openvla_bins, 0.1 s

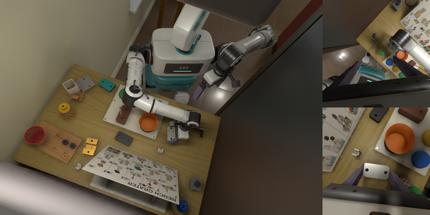R 53 153 1176, -38 38 84, -1 -91 41, 83. L 211 -79 961, -13 40 91, -81 49 -33, 128. Base. Camera 1171, 13 -40 -91

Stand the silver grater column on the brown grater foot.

128 127 126 128 128 128 142 128 128 128 128 128 128 255 128 128 128
